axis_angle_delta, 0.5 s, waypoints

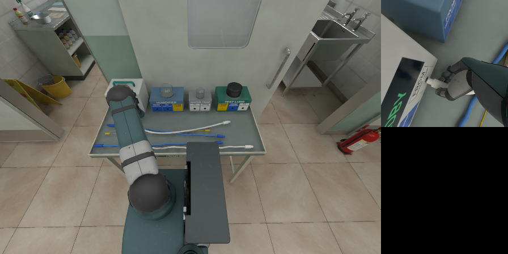R 358 -628 42, 68 -41 -61, -66 3 -75, 15, tips 15 30 124, 23 60 125, 7 60 124. Base. Head -90 54. Camera -60 100 885, 0 -58 -81, -100 0 0

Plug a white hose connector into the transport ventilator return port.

position: 0.0 -0.8 0.0; rotation: 0.91 0.40 -0.05 1.4; gripper: 0.0; thumb: 0.4 2.1 -0.7; index: -0.2 -1.2 -0.5; middle: -0.1 -0.8 -0.3
base: 0.0 0.0 0.0
head: 0.1 0.0
